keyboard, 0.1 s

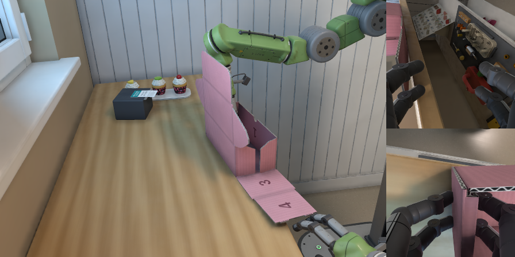R 64 491 981, 1 100 -5, 29 -5 -96, 3, tips 18 -1 142, 18 18 141, -18 18 141, -18 -2 142. L 211 568 538, -46 41 79, 21 91 -36, 69, tips 18 43 147, 18 -41 147, -18 -43 147, -18 42 147. Base. Camera 1326, -3 46 89, 100 6 0

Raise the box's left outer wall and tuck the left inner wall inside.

R> x3 L> a1 r9 w3 k1 e1 l1 z2
